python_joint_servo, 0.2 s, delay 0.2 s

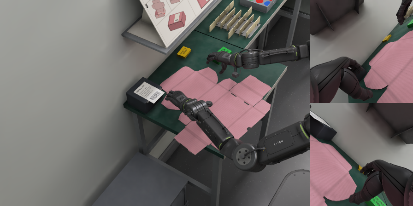R joints 40 21 -56 83 -9 -55 64, 656 -91 854, 42 -1 -91, 91 -2 42, 63, tips 13 4 105, 18 78 106, 3 81 105, -10 81 102, -24 82 89. L joints 40 32 -44 73 41 -27 7, 682 181 853, 39 -16 -91, -84 33 -42, 54, tips 13 -7 105, 18 -74 105, 3 -74 105, -10 -74 102, -23 -77 91. Torso joints 736. Base. Camera -8 1131 2234, 42 -49 -76, -81 -58 -8
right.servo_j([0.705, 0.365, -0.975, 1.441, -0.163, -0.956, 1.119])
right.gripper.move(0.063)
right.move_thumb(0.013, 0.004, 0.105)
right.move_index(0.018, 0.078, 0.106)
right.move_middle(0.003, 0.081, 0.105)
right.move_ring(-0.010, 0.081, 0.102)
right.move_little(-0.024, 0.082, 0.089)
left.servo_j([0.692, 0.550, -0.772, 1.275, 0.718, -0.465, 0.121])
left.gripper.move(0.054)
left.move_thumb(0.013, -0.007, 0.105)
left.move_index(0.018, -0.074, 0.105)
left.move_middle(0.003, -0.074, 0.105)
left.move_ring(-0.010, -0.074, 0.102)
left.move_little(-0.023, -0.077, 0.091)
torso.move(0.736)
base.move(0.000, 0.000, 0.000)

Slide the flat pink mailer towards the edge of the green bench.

right.servo_j([0.683, 0.347, -0.978, 1.405, -0.203, -0.926, 1.145])
right.gripper.move(0.070)
right.move_thumb(0.013, -0.002, 0.104)
right.move_index(0.018, 0.081, 0.105)
right.move_middle(0.003, 0.080, 0.105)
right.move_little(-0.023, 0.081, 0.089)
left.servo_j([0.729, 0.502, -0.816, 1.148, 0.774, -0.395, 0.058])
left.gripper.move(0.053)
left.move_thumb(0.013, -0.006, 0.104)
left.move_index(0.018, -0.072, 0.105)
left.move_middle(0.003, -0.072, 0.105)
left.move_ring(-0.010, -0.073, 0.102)
left.move_little(-0.023, -0.074, 0.091)
